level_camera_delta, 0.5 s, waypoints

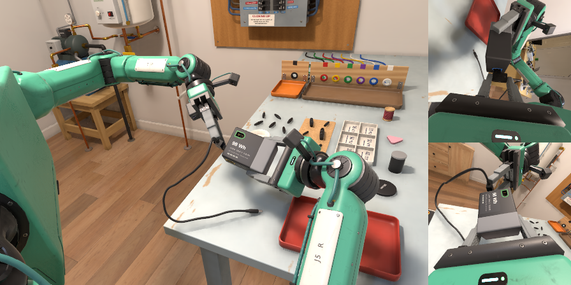R 65 387 529, -60 28 75, 51 -58 63, 75. L -29 354 574, 24 51 -82, -21 -80 -56, 34. Camera 527, -5 54 84, 99 10 0

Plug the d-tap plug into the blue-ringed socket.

R499498500499500500490 L512502492500500500490
